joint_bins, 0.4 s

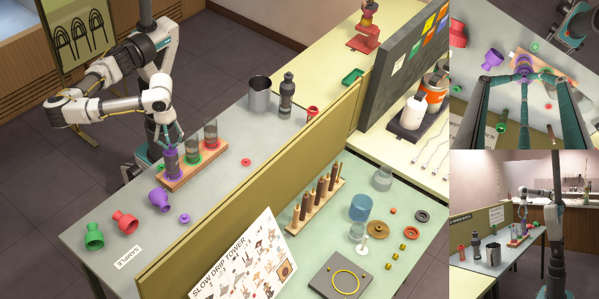R joints 123 71 -101 115 -77 99 134, 425 -292 206, 1 0 -100, 0 100 0, 13, tips 0 -12 199, 11 7 199, -11 7 200. Torso joints 265. Base. Camera 1445 -1083 1546, -46 50 -73, 74 67 -1

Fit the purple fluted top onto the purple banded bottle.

128 128 128 128 128 128 128 36 128 123 129 131 131 129 124 130 128 128 128 128 128
